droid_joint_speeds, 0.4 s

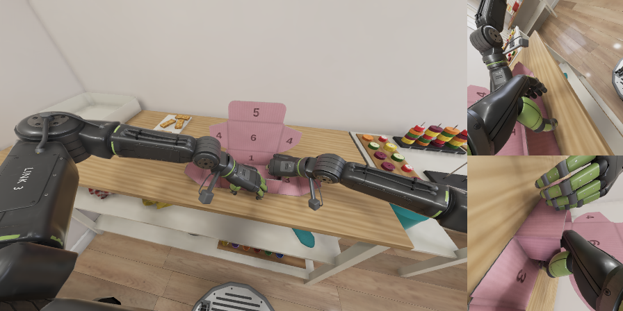R joints 78 49 -92 110 58 -32 -28, 532 -98 30, 65 -1 -76, 3 100 1, 0, tips 16 41 123, 23 54 125, 7 53 124, -10 43 56, -22 42 51. L joints 97 36 -106 117 86 -38 -13, 400 9 45, 21 -1 -98, 3 100 0, 63, tips 15 -8 124, 21 -86 125, 4 -86 125, -13 -86 122, -27 -89 108. Torso joints 381. Base. Head 8 43. Camera 104 11 495, 72 10 -68, 14 -99 0

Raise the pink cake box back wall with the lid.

[-0.11, -0.02, 0.00, -0.05, -0.30, 0.10, -0.06, 1.00, 0.000, 0.000, 0.000, 0.000, 0.000, 0.000, 0.000, 0.000, 0.000, 0.000, 0.000, 0.000, 0.000, 0.000, 0.000, 0.00, 0.00, 0.00, -0.01, 0.01, 0.00, -0.02, 0.34, 0.000, 0.000, 0.000, 0.000, 0.000, 0.000, 0.000, 0.000, 0.000, 0.000, 0.000, 0.000, -0.003, 0.000, 0.001, 0.000, 0.000, 0.000, 0.000, 0.00, 0.00]
